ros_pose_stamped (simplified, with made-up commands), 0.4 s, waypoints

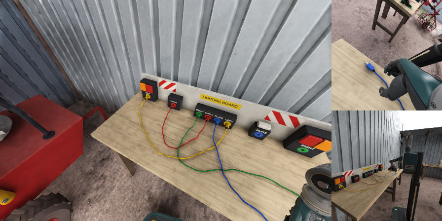R 231 -397 84, 17 -16 -97, -97 16 -20, 44, tips 15 18 124, 24 76 125, 6 77 126, -10 40 66, -22 39 59. Base. Camera 129 12 622, 69 16 -71, 22 -97 0
pose: {position: {x: 0.2313, y: -0.3970, z: 0.0842}, orientation: {x: -0.639, y: 0.760, z: -0.117, w: 0.016}}
gripper: {position: 0.0438}
thumb: {thumb_x: 0.0149, thumb_y: 0.0177, thumb_z: 0.1241}
index: {index_x: 0.0238, index_y: 0.0763, index_z: 0.1254}
middle: {middle_x: 0.0063, middle_y: 0.0765, middle_z: 0.1255}
ring: {ring_x: -0.0098, ring_y: 0.0401, ring_z: 0.0661}
little: {little_x: -0.0216, little_y: 0.0395, little_z: 0.0592}
base: {forward: 0.0000, left: 0.0000, turn_left: 0.000}

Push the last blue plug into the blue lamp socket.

pose: {position: {x: 0.2021, y: -0.4110, z: 0.0716}, orientation: {x: -0.603, y: 0.790, z: -0.107, w: 0.012}}
gripper: {position: 0.0440}
thumb: {thumb_x: 0.0151, thumb_y: 0.0175, thumb_z: 0.1248}
index: {index_x: 0.0239, index_y: 0.0768, index_z: 0.1255}
middle: {middle_x: 0.0067, middle_y: 0.0768, middle_z: 0.1255}
ring: {ring_x: -0.0098, ring_y: 0.0401, ring_z: 0.0662}
little: {little_x: -0.0214, little_y: 0.0394, little_z: 0.0585}
